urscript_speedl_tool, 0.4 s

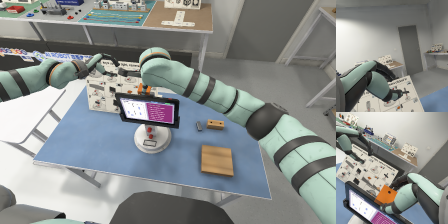R -83 383 412, -34 94 6, 16 0 99, 41, tips 12 12 105, 18 65 106, 3 67 105. L -208 370 503, 66 71 25, -8 40 -91, 32, tips 12 -17 104, 17 -61 105, 4 -61 105. Base. Camera 732, 0 79 61, 100 0 0

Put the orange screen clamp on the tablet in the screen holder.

speedl(in_tool([-0.018, 0.003, 0.024, -0.07, 0.03, 0.06]), a=5) # right
rq_move(173) # right
set_thumb([0.000, 0.000, 0.000]) # right
set_index([0.000, 0.000, 0.000]) # right
set_middle([0.000, 0.000, 0.000]) # right
speedl(in_tool([0.000, 0.000, 0.000, 0.00, 0.00, 0.00]), a=5) # left
rq_move(153) # left
set_thumb([0.000, 0.000, 0.000]) # left
set_index([0.000, 0.000, 0.000]) # left
set_middle([0.000, 0.000, 0.000]) # left
set_base([0.000, 0.000, 0.000])
